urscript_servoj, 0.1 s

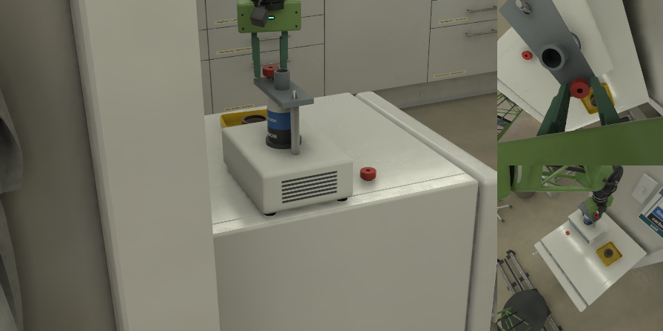R joints 9 45 79 0 56 111, 976 -152 193, 0 0 -100, 86 -51 0, 37. Torso joints 664. Base. Camera 1713 963 627, -47 -78 -42, -84 54 -4
servoj([0.1646, 0.7818, 1.3763, 0.0016, 0.9799, 1.9402])
rq_move(165)
set_torso([0.664])
set_base([0.000, 0.000, 0.0000])

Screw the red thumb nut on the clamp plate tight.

servoj([0.1649, 0.7820, 1.3757, 0.0029, 0.9809, 1.5903])
set_base([0.000, 0.000, -0.0001])
